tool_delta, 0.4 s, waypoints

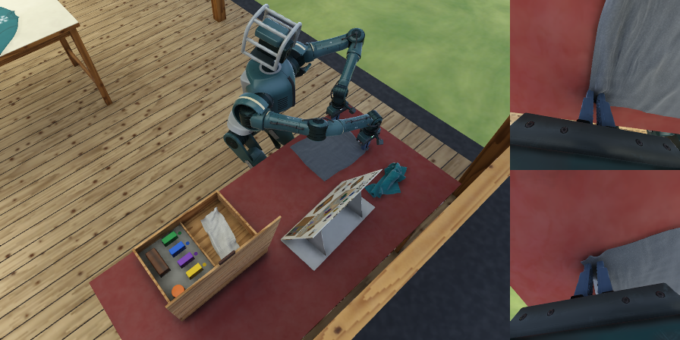R 504 1472 1142, 1 100 0, -81 1 -58, 9. L 376 1471 1319, 1 100 -1, -81 1 -59, 7. Base. Camera 1485, -3 82 57, 100 3 0

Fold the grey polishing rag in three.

R500505503499500500491 L499504503500499500493 B500500500
